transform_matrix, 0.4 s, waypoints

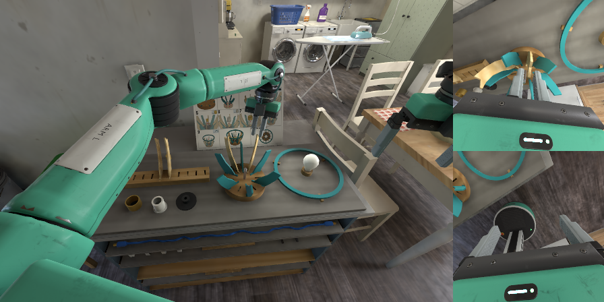R 499 -280 338, 0 0 -100, 0 -100 0, 110. L 707 44 185, -26 5 -96, -19 -98 0, 18. Base. Head 14 42. Camera 138 19 604, 72 18 -68, 24 -97 0
right matrix: 1.000 0.000 -0.003 0.499 0.000 -1.000 0.001 -0.280 -0.003 -0.001 -1.000 0.338; gripper: 0.110
left matrix: 0.947 -0.185 -0.262 0.707 -0.179 -0.983 0.048 0.044 -0.266 0.001 -0.964 0.185; gripper: 0.018
base: 0.000 0.000 0.000
head: 0.246 0.737

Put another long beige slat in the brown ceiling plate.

right matrix: 1.000 0.000 -0.003 0.498 0.000 -1.000 0.001 -0.281 -0.003 -0.001 -1.000 0.338
left matrix: 0.957 -0.094 -0.273 0.689 -0.090 -0.996 0.024 0.103 -0.274 0.002 -0.962 0.239
